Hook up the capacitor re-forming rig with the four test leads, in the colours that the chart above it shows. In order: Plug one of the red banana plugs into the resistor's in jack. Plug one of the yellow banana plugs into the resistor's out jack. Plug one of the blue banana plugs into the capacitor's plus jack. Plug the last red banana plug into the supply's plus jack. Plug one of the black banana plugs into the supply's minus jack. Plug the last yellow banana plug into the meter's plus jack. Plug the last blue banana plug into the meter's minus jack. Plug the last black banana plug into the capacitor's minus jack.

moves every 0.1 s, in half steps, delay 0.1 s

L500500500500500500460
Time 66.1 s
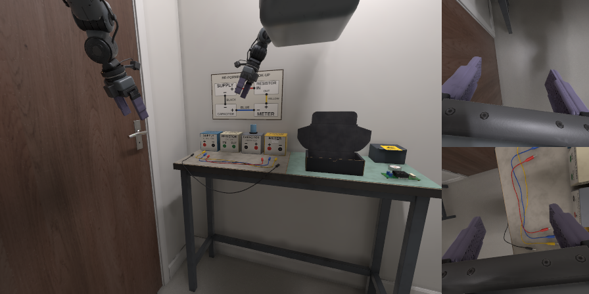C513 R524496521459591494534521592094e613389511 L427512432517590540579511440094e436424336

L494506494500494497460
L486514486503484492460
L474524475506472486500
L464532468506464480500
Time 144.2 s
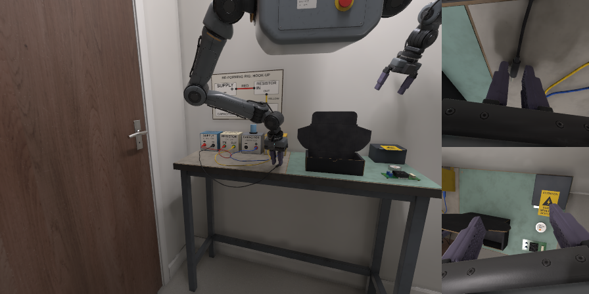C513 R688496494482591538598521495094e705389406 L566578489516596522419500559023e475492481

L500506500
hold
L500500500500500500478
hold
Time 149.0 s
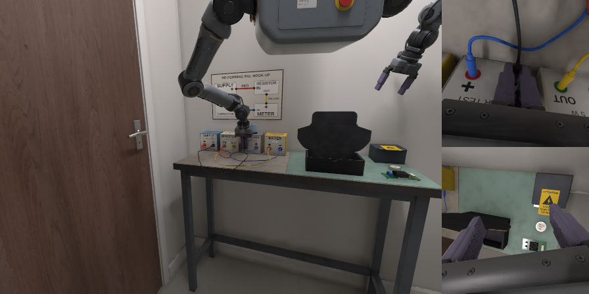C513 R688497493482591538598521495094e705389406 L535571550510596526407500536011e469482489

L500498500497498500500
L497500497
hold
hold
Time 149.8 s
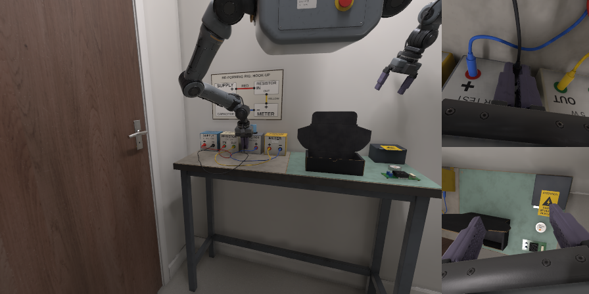C513 R689496494482591538598521495094e705389406 L535571550510596525407500535011e469483488

hold
hold
L500494497
L497480491
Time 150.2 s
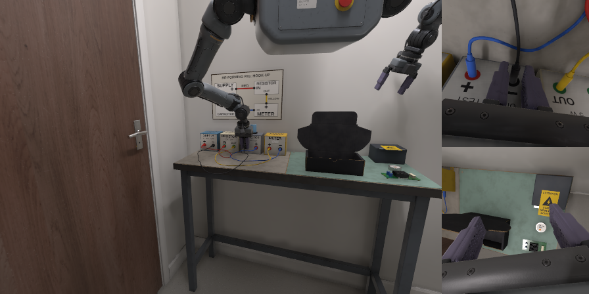C513 R688496494482591538598521495094e705389406 L534571550509596525406500535023e469483488

L493460481500500500540
L488438467500500500540
L481424454500500500540
L477422447500500500540e455470488
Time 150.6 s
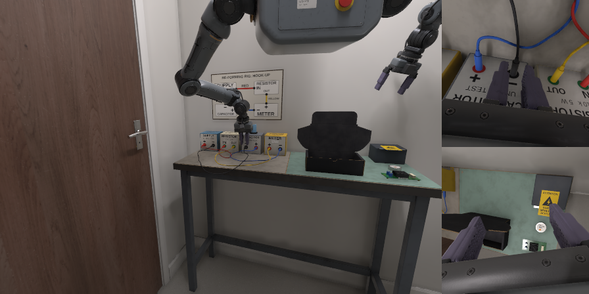C513 R689496494482591538598521495094e705389406 L533562545510596525406500535028e464481487

L477424444500500500540
L479424446500500500538e462460500
L483438453e467452512
L487458469e478456515
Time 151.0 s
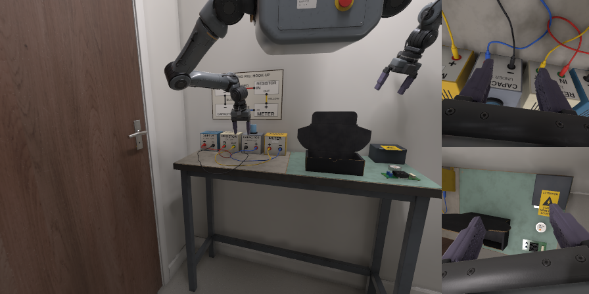C513 R689497494482591538598521495094e705390406 L528545533510596526406500535068e454473484

L493478481e488470511
L499492493
hold
hold
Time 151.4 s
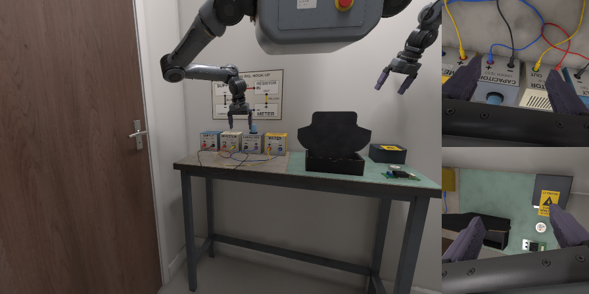C513 R688496494482591538598521495094e705389406 L526539529510596526406500535094e451467486

hold
hold
hold
hold
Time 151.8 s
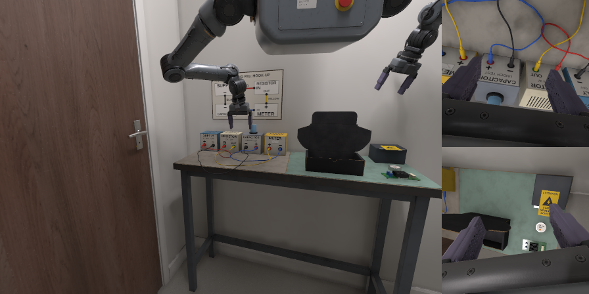C513 R688496494482591538598521495094e705389406 L526539529510596525406500535094e451467486

hold
hold
hold
hold
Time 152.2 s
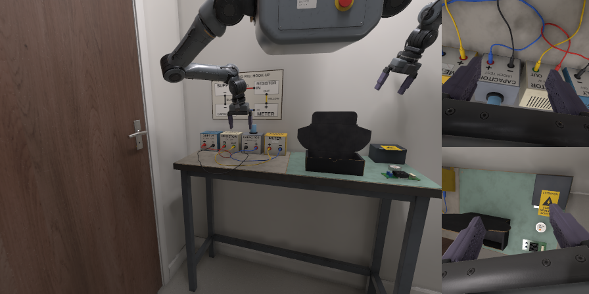C513 R688496494482591538598521495094e705389406 L526539529510596525406500535094e451467486

done
